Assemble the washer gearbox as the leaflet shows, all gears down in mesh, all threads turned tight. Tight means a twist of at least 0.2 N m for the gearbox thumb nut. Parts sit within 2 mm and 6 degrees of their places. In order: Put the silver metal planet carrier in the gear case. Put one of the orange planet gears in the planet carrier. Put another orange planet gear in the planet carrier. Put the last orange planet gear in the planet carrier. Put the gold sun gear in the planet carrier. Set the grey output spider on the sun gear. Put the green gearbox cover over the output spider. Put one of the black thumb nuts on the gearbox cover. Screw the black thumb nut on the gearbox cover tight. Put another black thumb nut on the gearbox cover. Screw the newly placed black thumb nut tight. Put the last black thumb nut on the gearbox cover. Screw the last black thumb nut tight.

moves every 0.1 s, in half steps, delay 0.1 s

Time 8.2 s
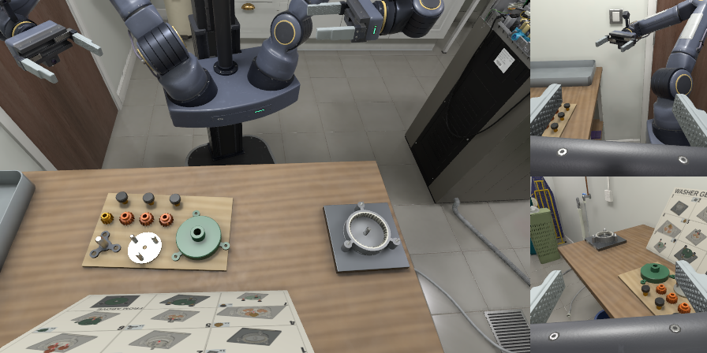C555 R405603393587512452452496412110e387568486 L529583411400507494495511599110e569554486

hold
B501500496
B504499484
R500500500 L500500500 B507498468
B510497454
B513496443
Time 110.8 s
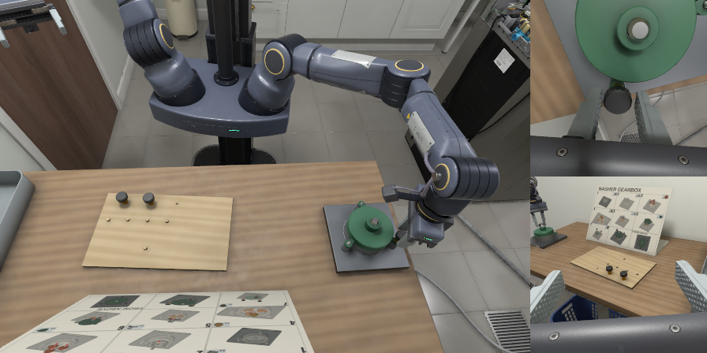C555 R372603417557512419419496442110e396567509 L584653319500600500519500598032e587609396

L498498501500392500500e499502498
L499498502500392500500
L501498502499392498500
L501498502499390498500
L498498501500390500500
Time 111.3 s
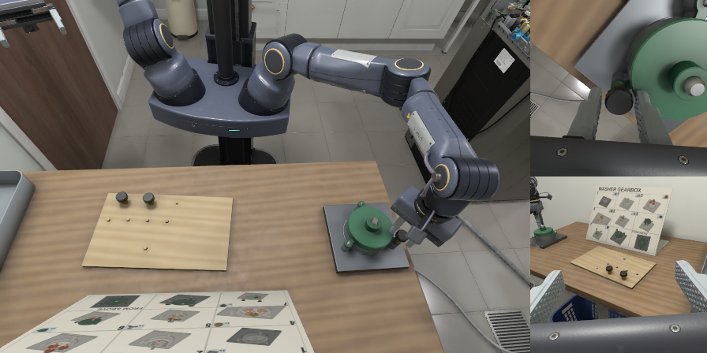C555 R372603417557512419419496442110e396567509 L584653319500600500426500567032e587608396

L501498502500388500500
L501498502500388500500
L499498502499390498500e501500502
L498498501499392498500
L501500502500392500500
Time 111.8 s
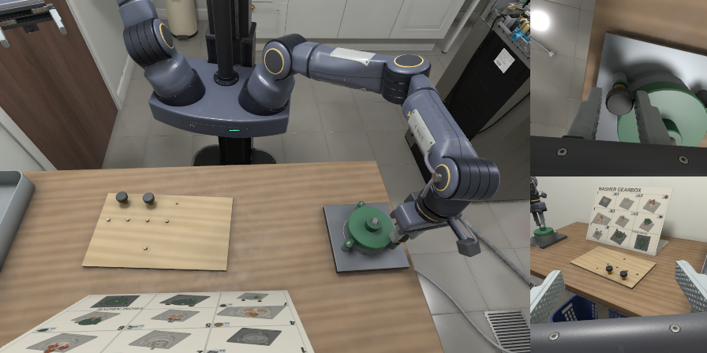C555 R372603417557512419419496442110e396567509 L584653319500600501405500470032e586607396

L501498502498390501500
L501498502498388499500
L499498502500390500500
L498498501500398500468
L500498500500436500500e499504496
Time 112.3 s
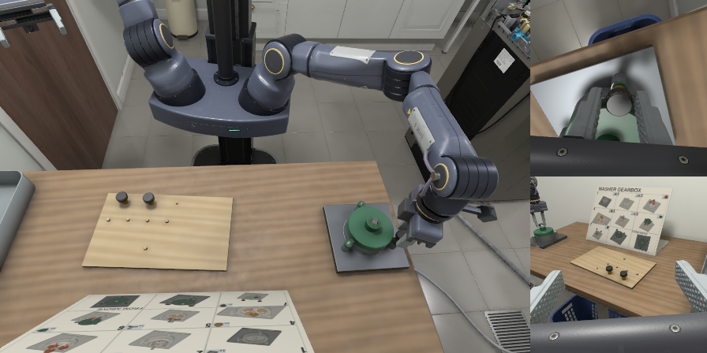C555 R372603417557512419419496442110e396567509 L584653319500600500478500402032e586604397

L501498502500476500500
hold
L499498502500506500500
L498498501500546500500
L499498502500588500500
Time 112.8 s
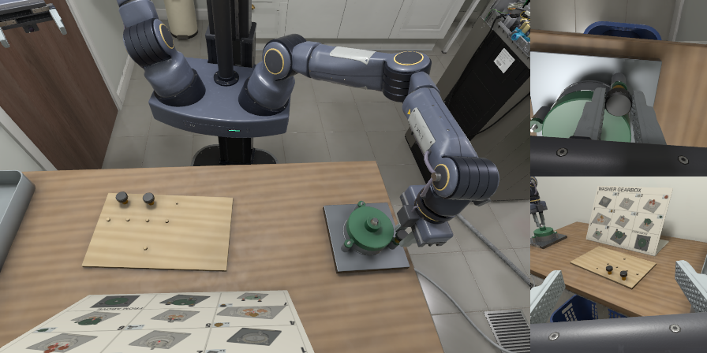C555 R372603417557512419419496442110e396567509 L584653319500600500505500400025e586605396

L499498502500608500500
L499498502500610500500
L499498502500610500500
L499498502500612500500
L499498502500612500500
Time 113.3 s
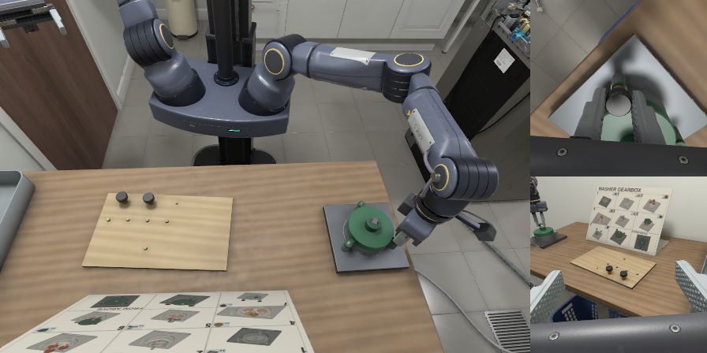C555 R372603417557512419419496442110e396567509 L584653319500600500422500437025e586606396

L499498502500612500500e503514497
L501498504500610500500
L501498504500610500500
L501498504502610499500
L501498504502610499500
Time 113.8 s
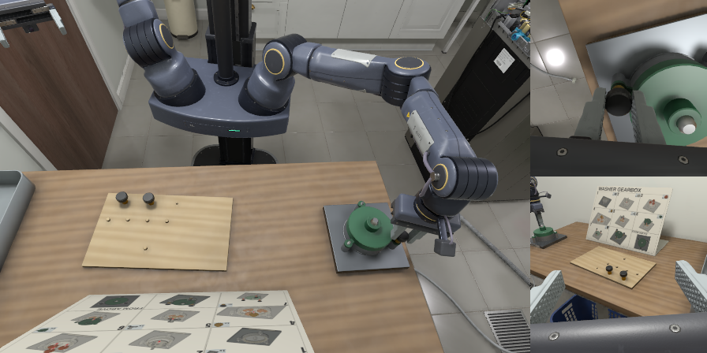C555 R372603417557512419419496442110e396567509 L584654319500600500407500536025e587608396

L501498504500610500500
L501498502500612500500
L502498501502610499500
L502498501500608500500e501512496
L502498501500610500500
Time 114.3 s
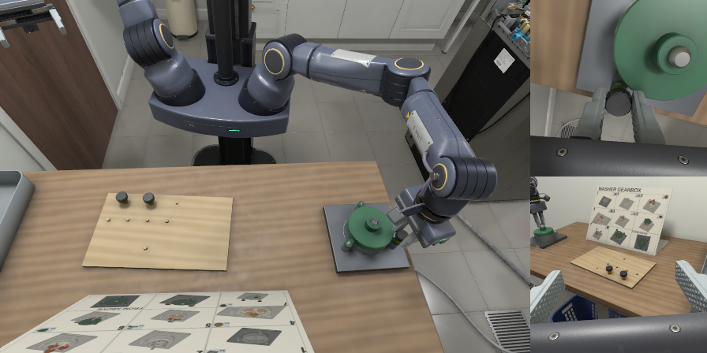C555 R372603418557512419419496442110e396567509 L583654319500600500484500599025e587609396

L502498501500604500500
L502496501500564500500
L502496501502522499500
hold
L502496501500500500500
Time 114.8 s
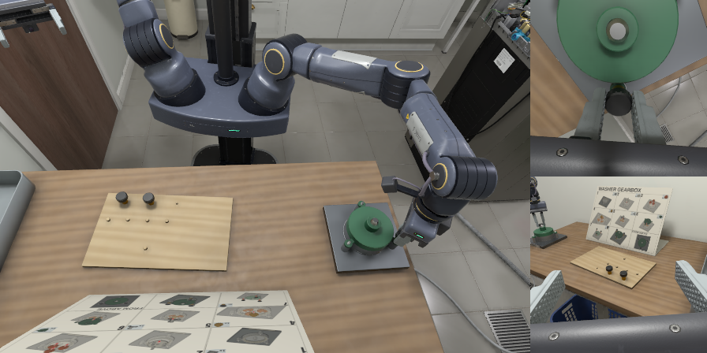C555 R372603417557512419419496442110e396567509 L583654319500600500552500586025e587610396

hold
hold
L502496499500498500510
L502496499500490500507
L502496499499450498500
L502496501499410498500
